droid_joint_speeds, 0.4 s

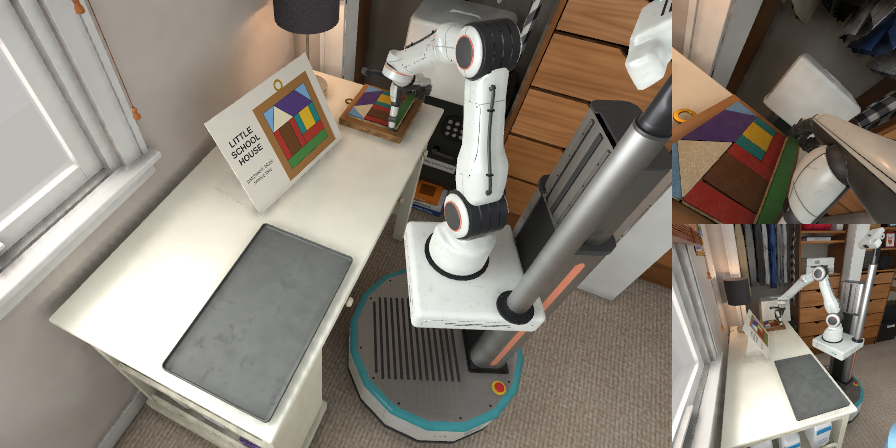R joints 70 17 114 -68 39 79, 169 -585 827, -7 -3 -100, -40 -91 5, 136, tips 23 -30 167, 30 166 167, 6 165 170, -18 156 169, -40 153 142. Torso joints 404. Base. Camera 388 651 1760, 0 -61 -79, -100 -3 3

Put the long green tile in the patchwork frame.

[-0.01, 0.02, 0.01, -0.04, -0.02, 0.07, 0.00, -0.004, -0.001, -0.001, 0.000, 0.000, 0.000, 0.000, 0.000, 0.000, 0.000, 0.000, 0.000, 0.000, 0.000, 0.000, 0.000, 0.000, 0.000, 0.000]
